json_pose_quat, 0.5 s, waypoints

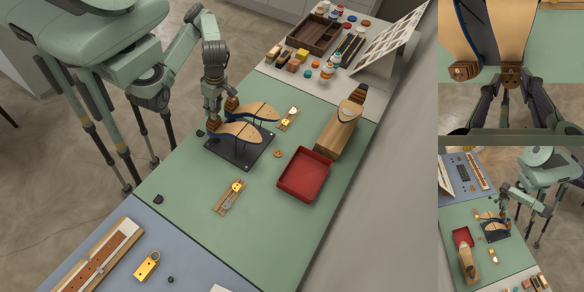R 446 97 995, 0 0 -100, 0 -100 0, 37. Base. Camera 856 -452 1732, -34 47 -82, 82 58 0
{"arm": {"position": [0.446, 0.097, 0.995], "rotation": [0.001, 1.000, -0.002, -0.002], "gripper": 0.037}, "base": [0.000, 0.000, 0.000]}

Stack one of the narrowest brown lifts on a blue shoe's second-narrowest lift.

{"arm": {"position": [0.446, 0.097, 0.971], "rotation": [0.000, 1.000, 0.003, 0.001], "gripper": 0.028}}
